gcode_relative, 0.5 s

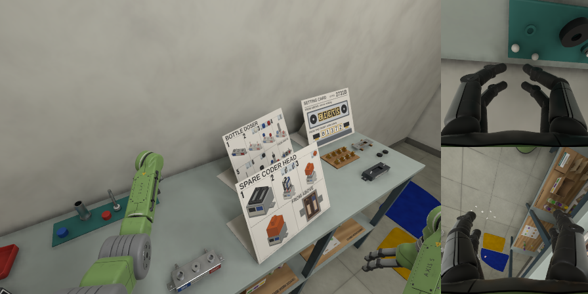R 402 -467 969, 0 0 -100, 57 82 0, 126, tips 18 -74 147, 18 74 147, -18 74 147, -18 -74 147. L 758 374 934, 45 35 -82, -62 78 0, 26, tips 18 21 146, 18 -21 146, -18 -21 146, -18 21 146. Base. Head 4 36. Camera 122 6 1607, 81 6 -59, 7 -100 0

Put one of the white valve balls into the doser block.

T2 G91 G1 X-0.6 Y0.8 Z-29.0 A0.0 B0.0 C0.0 S15.4
T2 M100 (thumb) 0.0 -4.3 -1.0
T2 M100 (index) 0.0 8.9 -2.0
T2 M100 (middle) 0.0 9.1 -1.9
T2 M100 (ring) 0.0 -8.8 -2.0
